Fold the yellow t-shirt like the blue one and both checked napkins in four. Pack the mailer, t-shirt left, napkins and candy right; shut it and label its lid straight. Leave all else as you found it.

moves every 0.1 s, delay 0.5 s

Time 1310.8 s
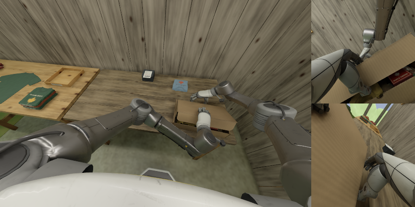C552 R586670382495600501406495533081t511502634i525600635m507599635r488600632e610588298 L574648332520586547480551416077t511494634i525401635m507400635r489401631e477603316 E509552

L500497498494500501500t500501500i500496500m500495500r500495500e501494505
L500497497494500501500t500499500i500499500m500498500r500497500e502490507
L500496496494500501500t500502501i500497500m500496500r500496500e503489506
Ri500501501 L500496495494500501500t500501501m500499500r500500501e502489506
L499496495494500501500t499503500i500496500m500496500r500497500e502490506
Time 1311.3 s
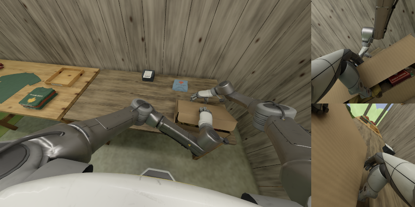C552 R586670382495600501406495533081t511502634i525599635m507599635r488600632e610588298 L576648331518589541480544412086t510499634i525398635m507397635r489399631e478603316 E509552

L499495496494500502500e502489507
Rt500500501 L499495497493500502500t499503499m500496500r500497500e502489506
L499495497494500501500t500502500m500499500e502489506
Ri500499499 L499495496494500501500e502488506
Rt500505500i500501500m500499500 L499495496494501502500i500501501m500502500e502488506
